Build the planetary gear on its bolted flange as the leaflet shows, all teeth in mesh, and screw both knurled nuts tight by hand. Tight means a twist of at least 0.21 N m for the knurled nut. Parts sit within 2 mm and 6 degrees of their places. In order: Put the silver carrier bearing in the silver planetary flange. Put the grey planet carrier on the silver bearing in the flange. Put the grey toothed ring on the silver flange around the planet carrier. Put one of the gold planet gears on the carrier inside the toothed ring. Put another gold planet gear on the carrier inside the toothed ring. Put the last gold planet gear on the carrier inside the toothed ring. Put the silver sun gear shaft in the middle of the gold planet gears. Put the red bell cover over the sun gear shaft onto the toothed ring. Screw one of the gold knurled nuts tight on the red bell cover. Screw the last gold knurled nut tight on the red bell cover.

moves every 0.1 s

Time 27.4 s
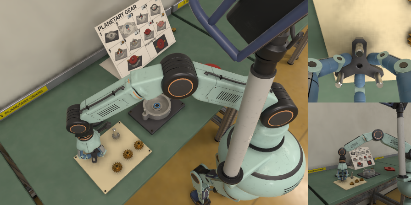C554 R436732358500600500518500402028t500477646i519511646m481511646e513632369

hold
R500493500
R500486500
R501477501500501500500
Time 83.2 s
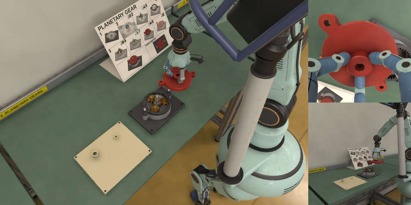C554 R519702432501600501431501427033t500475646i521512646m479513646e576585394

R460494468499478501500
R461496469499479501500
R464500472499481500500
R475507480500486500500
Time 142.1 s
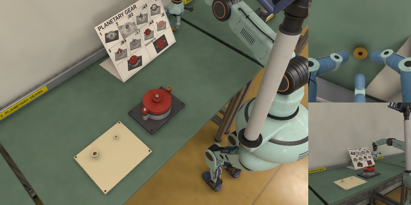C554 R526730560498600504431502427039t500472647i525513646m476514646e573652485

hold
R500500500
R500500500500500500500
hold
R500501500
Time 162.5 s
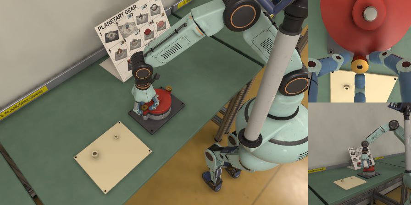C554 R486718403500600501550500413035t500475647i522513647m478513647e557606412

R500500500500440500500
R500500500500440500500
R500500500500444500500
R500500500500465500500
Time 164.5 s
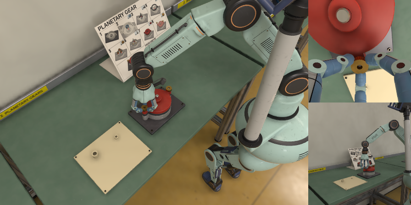C554 R486718403500600501491501400022t500482647i516509646m483512646e557606412

R499499500500560500500
R499500500500559500500
R499500500500561500500
R499499501500561500500i483493491m514486491
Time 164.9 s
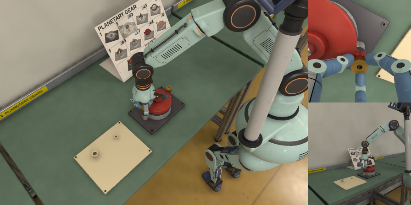C554 R486718402501600501417501445022t500482647i516509646m484511646e557606411

R499499501500560501500
R500500501500560501500
R500499501500559500500
R500499501500561500500
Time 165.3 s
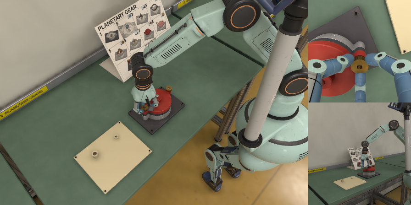C554 R486718402501600501405500530022t500482647i516509646m483511646e557607411

R500500501500561500500
R500499502500560500500
R501499502501560500500
R501500501501560501500
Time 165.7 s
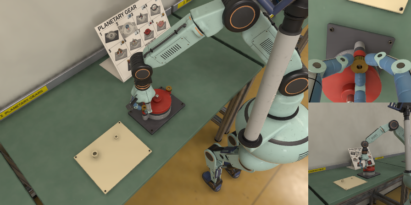C554 R485718402501600501465499593022t500481647i516509646m483511646e557607411

R501499501500560501500t500514494m514486491
R501499501500560500500
R501500501500560500500
R501500500500560500500
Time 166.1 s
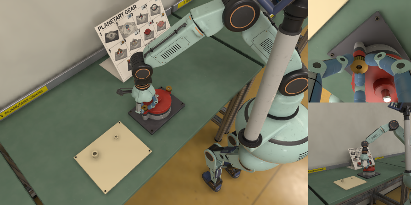C554 R485718403500600500541499591022t500481647i516509646m483510646e557607412

R501499500500559500500
R501499500501555500500
R501499500501535500500
R501499500500513500500
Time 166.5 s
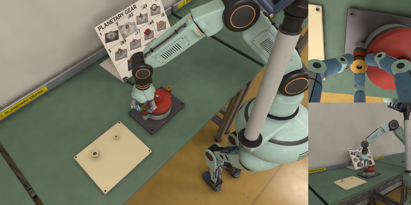C554 R485718403500600501592499538022t500481647i516509646m483510646e557607411

hold
hold
R501499499500499500500t500511495i488495494m511490493
R501499499500495500500t500504498i496498498m504496498
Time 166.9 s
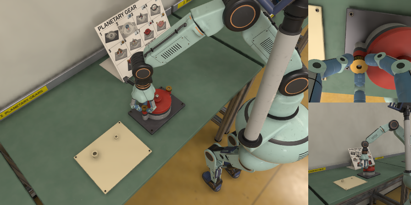C554 R486718403500600500592500538022t500481647i516509646m483510646e557606412

R501499499500475500500t500499500i501500500m499501500
R500500499500452500500t500497500i503501500m497502500
R500500499500441499500t500496500i504502500m496503500
R500500500500439499500t500495499i505503500m496503500
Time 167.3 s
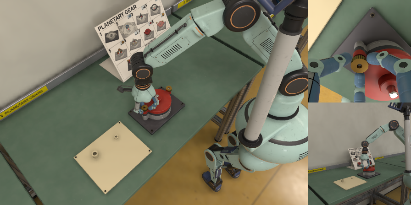C554 R486718402501600501546499589031t500476647i520511646m479512647e557607411

R500500500500441500500m498501500
R500500500500441500500t500499500i502502500
R500500500500440500500
R500500500500439500500
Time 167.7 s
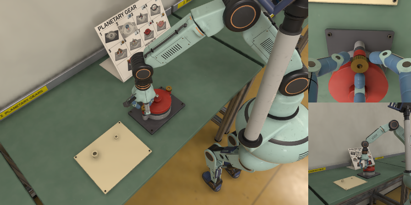C554 R486718402500600501460499592035t500474647i522513646m478513647e557607411

R500500501500440499500
R500500500500440499500
R500500500500439499500
R500500500500439500500
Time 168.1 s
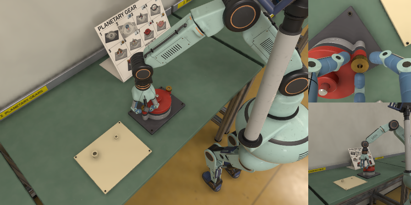C554 R486718403500600501403500525035t500475647i522513646m478513647e557607411

R500500500500441500500
R500500500500441499500
R500500500500440499500
R500500500500440499500
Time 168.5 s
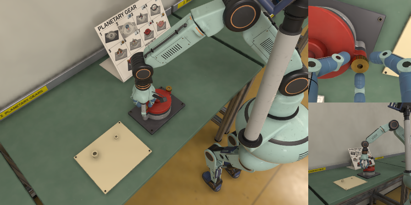C554 R486718403500600501419501441035t500475647i522513646m478513647e557607411

R500500500500440500500
R500500500500440500500
R500500500500439499500
R500500500500441499500
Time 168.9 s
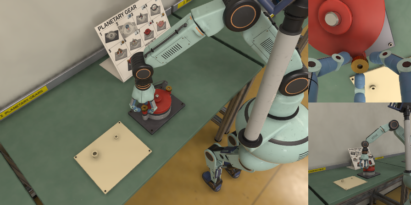C554 R486718403500600501496501400035t500475647i522513646m478513647e557606411

R500500500500441500500
R500500500500441500500
R500500500500441500500
R500500500500440499500
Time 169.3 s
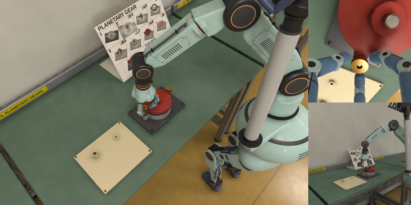C554 R486718403500600501575500434035t500475647i522513646m478513647e557606411

R500500500500439499500
R500500500500444500500
R500500500500465500500
R500500500500487500500
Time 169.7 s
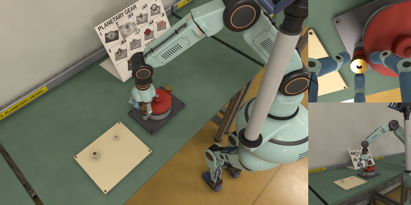C554 R486718403500600501600500493035t500475647i522513646m478513647e557607411

R500500500
hold
Rt500506500i496498500m504497500
hold
Rt500506500i496498500m504497500
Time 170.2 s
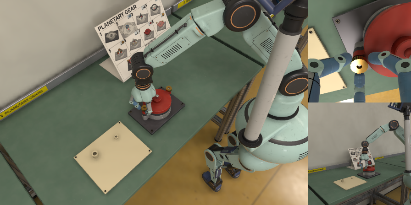C554 R486718403500600501600500494029t500479647i520512646m480511647e557607411

Rt500501500i496497500m505498500
R500500500500505500500i496497500m501500500
R500500500500525500500i496497500
R500500500500547500500t500507497i495498497m507496497
